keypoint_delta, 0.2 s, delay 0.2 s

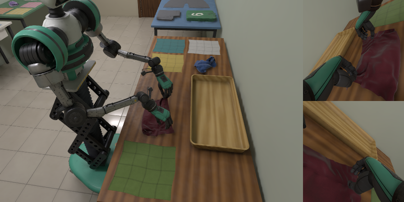R 38 862 785, 1 100 1, 98 0 -20, 25, tips 15 27 124, 21 67 125, 4 67 125, -13 67 122, -27 70 110. L 50 833 990, 0 100 0, -64 0 77, 0, tips 14 -47 122, 21 -55 125, 4 -56 125, -13 -51 122, -28 -53 110. Base. Camera 1680, -2 66 75, 100 3 0

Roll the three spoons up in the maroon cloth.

R504499504482498510505501495t500494500i500506500m500506500r500506500l500506500 L500500500t504481490i499514494m501507497r500500500l500500500 B500500500
